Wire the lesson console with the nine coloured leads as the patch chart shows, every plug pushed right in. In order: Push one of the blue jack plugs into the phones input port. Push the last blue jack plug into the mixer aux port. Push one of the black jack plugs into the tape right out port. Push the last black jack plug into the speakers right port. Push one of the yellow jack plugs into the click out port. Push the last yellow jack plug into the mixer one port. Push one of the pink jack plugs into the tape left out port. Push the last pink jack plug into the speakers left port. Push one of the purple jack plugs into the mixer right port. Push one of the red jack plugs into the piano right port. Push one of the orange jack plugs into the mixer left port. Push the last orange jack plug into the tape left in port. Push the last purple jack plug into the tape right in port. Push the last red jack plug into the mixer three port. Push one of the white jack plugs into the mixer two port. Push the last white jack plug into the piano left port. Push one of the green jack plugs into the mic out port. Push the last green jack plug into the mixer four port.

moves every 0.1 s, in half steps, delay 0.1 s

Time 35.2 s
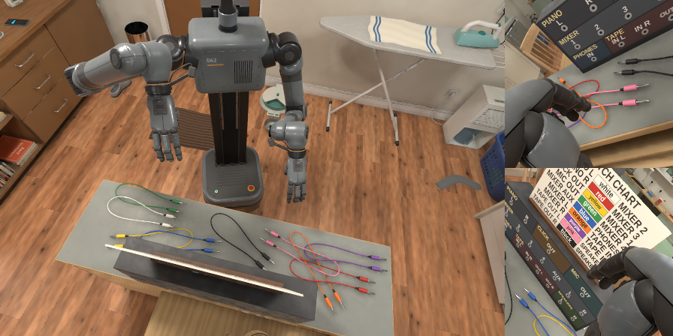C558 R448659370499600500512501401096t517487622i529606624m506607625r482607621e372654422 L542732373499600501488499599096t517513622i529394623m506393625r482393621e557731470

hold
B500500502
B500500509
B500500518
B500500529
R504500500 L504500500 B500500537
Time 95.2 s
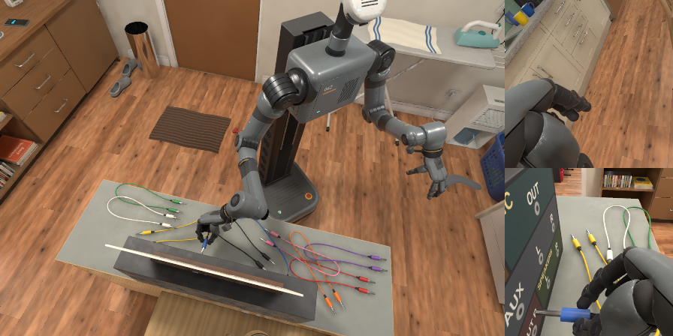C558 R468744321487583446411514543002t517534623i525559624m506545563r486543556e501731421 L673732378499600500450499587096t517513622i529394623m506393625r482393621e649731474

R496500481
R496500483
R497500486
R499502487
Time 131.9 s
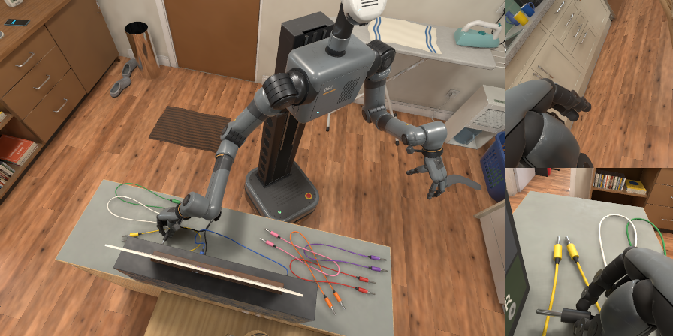C558 R428760331488589456412512547001t517534623i524557624m506545563r486543556e487724426 L673732378499600500450499587096t517513622i529394623m506393625r482393621e649731474

R492504483491486503500
R493502481490488501500
R493500481493492500500
R493500481e491494492
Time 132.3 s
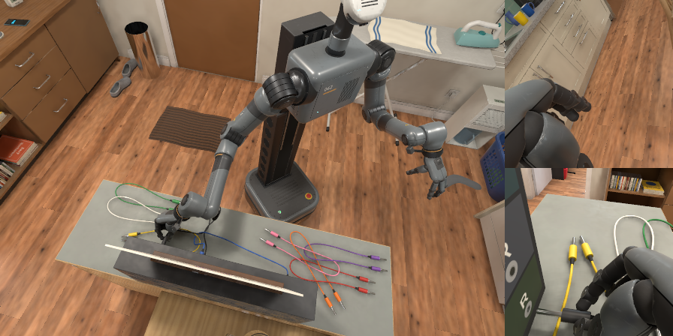C558 R426761327491586450409513539001t516534623i524557624m506545563r486543556e487723427 L673732378499600500450499587096t517513622i529394623m506393625r482393621e649731474

R495502482
R496502483
R499502487
R499502490
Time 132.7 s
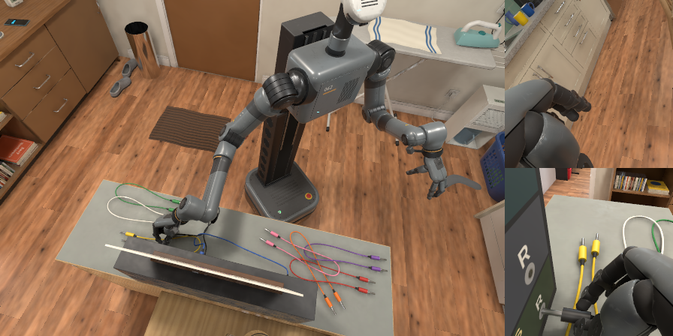C558 R425761324491586449409513539001t516534623i524557624m506545563r486543556e486722424 L673732378499600500450499587096t517513622i529394623m506393625r482393621e649731474

R499500494
hold
hold
hold
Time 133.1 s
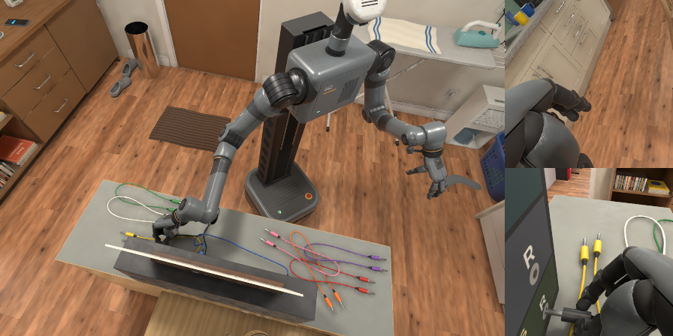C558 R425761323491586449409513539000t516534623i524557624m506545563r486543556e486722423 L673732378499600500450499587096t517513622i529394623m506393625r482393621e649731474

R499500497
R500500496t503519493i498484493
R500500493
R498500489
R498500484
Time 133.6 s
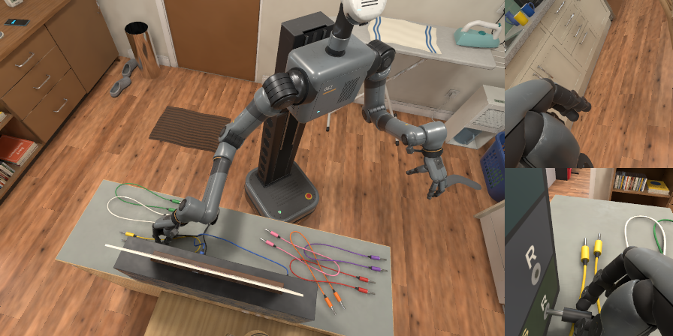C558 R425761323491586450409513539000t515534623i524557624m506545563r486543556e486722423 L673732378499600500450499587096t517513622i529394623m506393625r482393621e649731474

R499500483
Rt506517494
hold
hold
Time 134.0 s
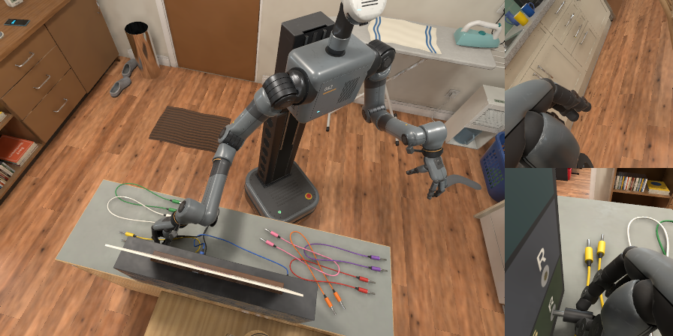C558 R425761321491586449409513539000t515534623i524557624m506545563r486543556e485722421 L673732378499600500450499587096t517513622i529394623m506393625r482393621e649731474

R501502498t505516495i499485494
R500500500t503512497i499489496
Rt501504499i500496499
Rt499500500i500501500
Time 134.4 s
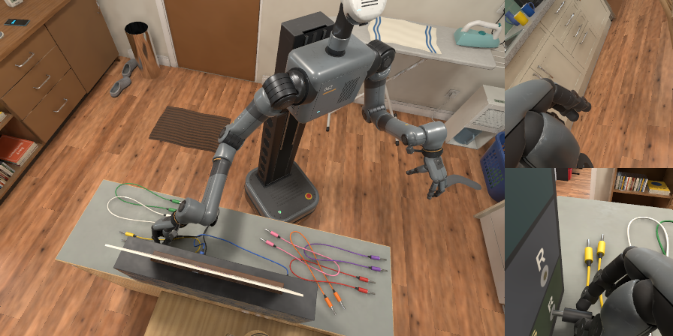C558 R425760322491586449409513539001t516534623i524557625m506545563r486543556e486722421 L673732378499600500450499587096t517513622i529394623m506393625r482393621e649731474

Rt500499500i500501500
Rt500498500i500501500
R500502500i500501500
hold
Ri500501499
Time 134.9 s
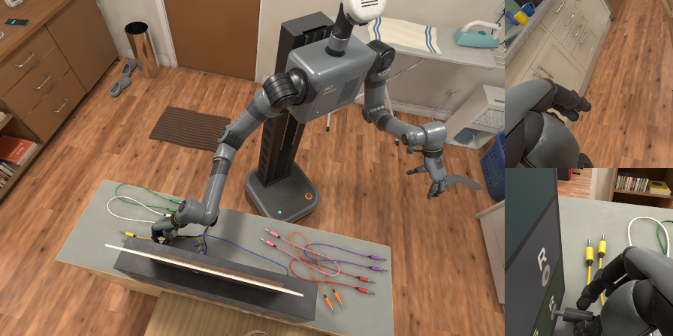C558 R425761321491586449409513538004t515531623i525560625m506545563r486543556e486722421 L673732378499600500450499587096t517513622i529394623m506393625r482393621e649731474

R502500501
R503500507498508496500
R503500514494514494500
R503502518493520493500
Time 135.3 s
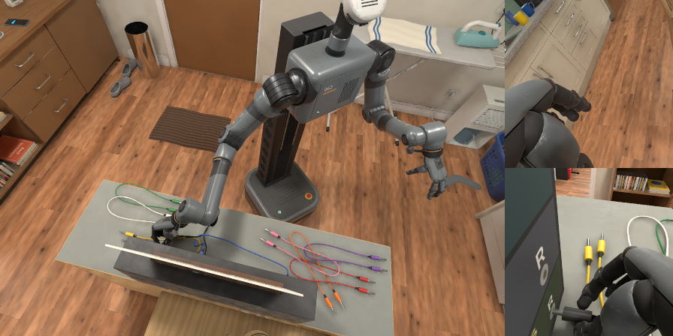C558 R426761322491585449410515542005t515531623i525560624m506545563r486543556e487723422 L673732378499600500450499587096t517513622i529394623m506393625r482393621e649731474

R503502521493524493500
R504504517493522493500
R502504511494516494500t500501499
R501504506498508496500t501501500i500500501m500499503r500499502
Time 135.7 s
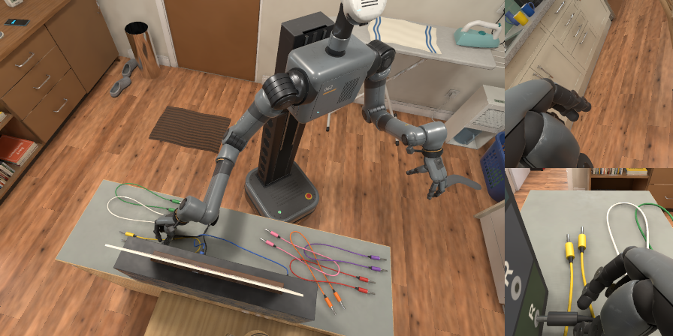C558 R426761326487583446418522553005t515531623i525560624m506545563r486543556e489725422 L673732378499600500450499587096t517513622i529394623m506393625r482393621e649731474

Rt501500500i500501501m500500506r500498506
R500500500m500500506r500497507
Rt501502500i500498500m500499509r500499508
Rt501504500i500495500
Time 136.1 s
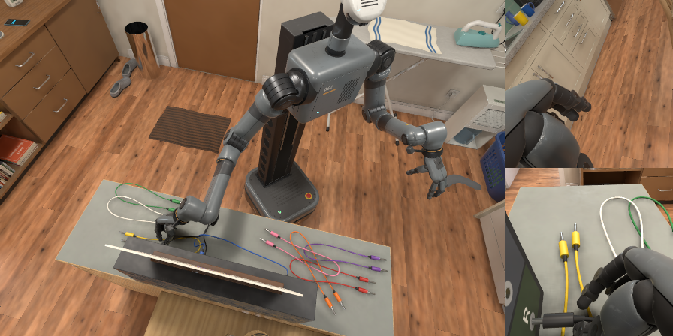C558 R426762326487583446420524555005t516531623i525561625m506545569r487540563e490725421 L673732378499600500450499587096t517513622i529394623m506393625r482393621e649731474

hold
Rt500499500i499495500r500500501
Ri499495500
Ri499494500
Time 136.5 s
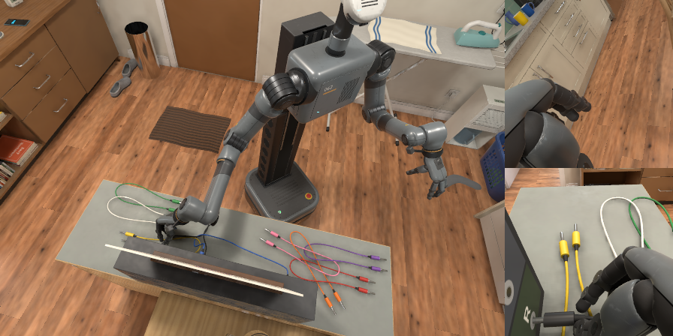C558 R426762326487583446420524555001t516532623i524556625m506543575r487540567e490725421 L673732378499600500450499587096t517513622i529394623m506393625r482393621e649731474

Rt501504499i500497498
Rt501509498i499494497m500500498r500500498
Rt501513497i499491495m500500497r500500497
Rm500500497r500500497
